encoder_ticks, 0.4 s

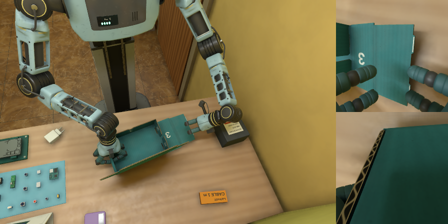R joints 16 25 -41 97 16 -86 -49, 454 -169 29, 23 -10 -97, 2 99 -10, 5, tips 19 -10 108, 19 12 106, -19 13 106, -19 -8 108. L joints 29 29 -31 66 73 -95 -72, 440 193 53, -31 -51 -80, -18 86 -48, 35, tips 19 25 110, 19 -26 110, -19 -25 110, -19 25 110. Torso joints 757. Base. Camera 767 -147 915, -43 28 -86, 39 92 11
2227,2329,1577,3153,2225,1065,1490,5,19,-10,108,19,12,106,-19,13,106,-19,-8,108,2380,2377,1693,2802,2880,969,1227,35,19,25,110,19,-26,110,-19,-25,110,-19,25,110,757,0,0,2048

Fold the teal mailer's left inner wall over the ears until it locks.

2276,2302,1593,3101,2288,1001,1450,0,19,-5,105,19,8,104,-19,7,103,-19,1,102,2357,2357,1684,2746,2872,1010,1180,34,19,27,110,19,-26,109,-19,-26,110,-19,26,110,757,0,0,2048
